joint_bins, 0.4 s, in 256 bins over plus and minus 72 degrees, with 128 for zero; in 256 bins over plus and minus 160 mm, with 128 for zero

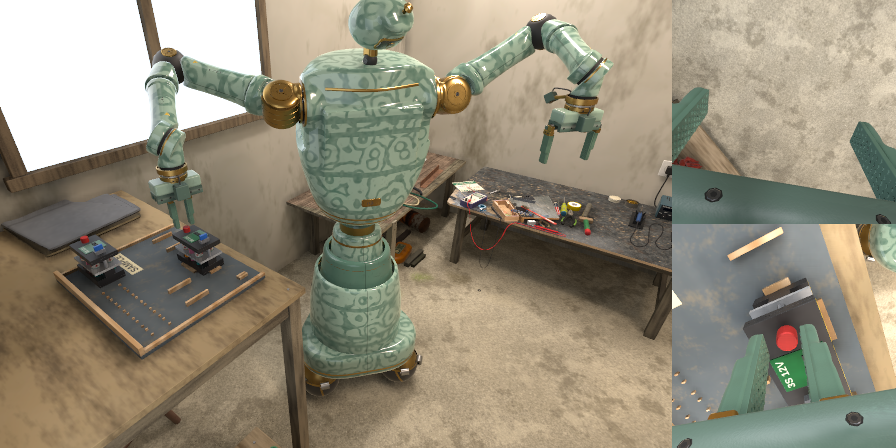R joints 63 122 -77 127 -107 76 137, 235 -521 118, 0 0 -100, -47 88 0, 26. L joints 26 122 -19 120 144 -90 43, 342 455 252, 0 0 -100, 0 100 0, 110. Torso joints 281. Base. Camera 1189 -320 629, -85 17 -50, 20 98 0

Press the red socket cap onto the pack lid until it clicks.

130 146 142 124 142 144 102 199 128 128 128 128 128 128 128 255 127 128 128 128
